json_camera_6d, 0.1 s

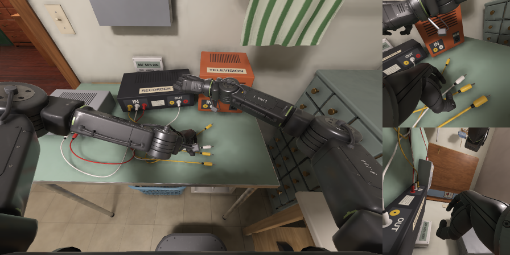R -42 -171 609, -49 -35 80, -86 5 -51, 13, tips 14 21 90, 14 58 91, 5 37 62, -8 34 55, -18 33 50. L 16 75 558, 37 64 68, -15 76 -63, 13, tips 14 -22 91, 14 -57 91, 6 -37 63, -8 -34 56, -18 -33 50. Base. Head 0 50. Camera 527, 0 -64 -77
{"right": {"position": [-0.042, -0.171, 0.609], "rotation": [-0.143, 0.934, 0.326, -0.860, 0.046, -0.508], "gripper": 0.013, "thumb": [0.014, 0.021, 0.090], "index": [0.014, 0.058, 0.091], "middle": [0.005, 0.037, 0.062], "ring": [-0.008, 0.034, 0.055], "little": [-0.018, 0.033, 0.050]}, "left": {"position": [0.016, 0.075, 0.558], "rotation": [0.916, -0.137, -0.377, -0.147, 0.760, -0.633], "gripper": 0.013, "thumb": [0.014, -0.022, 0.091], "index": [0.014, -0.057, 0.091], "middle": [0.006, -0.037, 0.063], "ring": [-0.008, -0.034, 0.056], "little": [-0.018, -0.033, 0.050]}, "base": [0.000, 0.000, 0.000], "head": [-0.002, 0.873]}

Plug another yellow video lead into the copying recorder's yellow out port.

{"right": {"position": [-0.042, -0.171, 0.609], "rotation": [-0.143, 0.935, 0.326, -0.860, 0.045, -0.508], "gripper": 0.014, "thumb": [0.015, 0.021, 0.090], "index": [0.014, 0.058, 0.091], "middle": [0.005, 0.037, 0.062], "ring": [-0.008, 0.033, 0.055], "little": [-0.017, 0.033, 0.049]}, "left": {"position": [0.021, 0.078, 0.561], "rotation": [0.917, -0.136, -0.376, -0.147, 0.760, -0.633], "gripper": 0.013, "thumb": [0.014, -0.021, 0.090], "index": [0.014, -0.057, 0.091], "middle": [0.006, -0.037, 0.062], "ring": [-0.008, -0.033, 0.056], "little": [-0.018, -0.033, 0.050]}, "base": [0.000, 0.000, 0.000], "head": [0.000, 0.872]}
